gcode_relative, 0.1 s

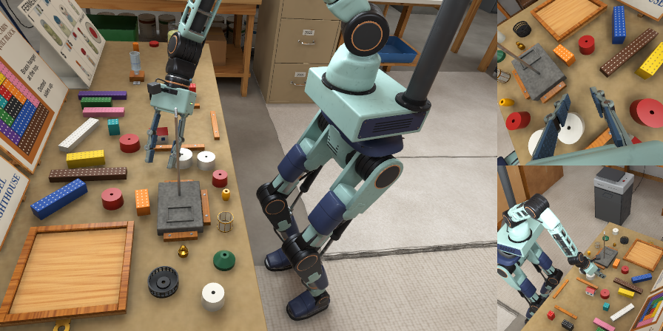R 551 3 41, 33 44 -83, 81 -59 1, 50. Camera 643 755 644, -32 -70 -64, -94 34 9

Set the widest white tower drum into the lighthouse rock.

G91 G1 X-0.1 Y-0.1 Z6.2 A0.0 B0.0 C0.0 S73.8
